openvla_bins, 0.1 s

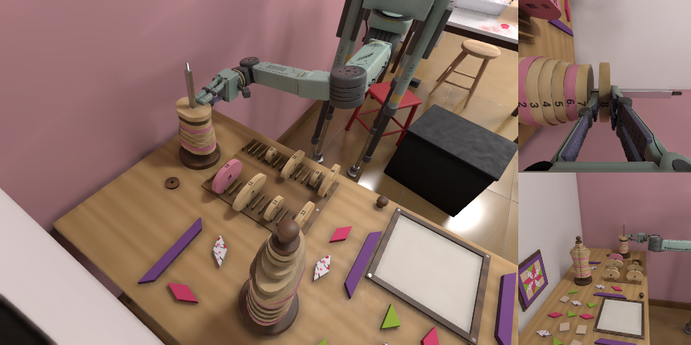R -170 -208 840, -57 60 -56, 6 -65 -76, 15. Base. Camera 695, 6 -65 -76

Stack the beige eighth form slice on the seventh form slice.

128 128 128 128 128 128 64 128 128 128
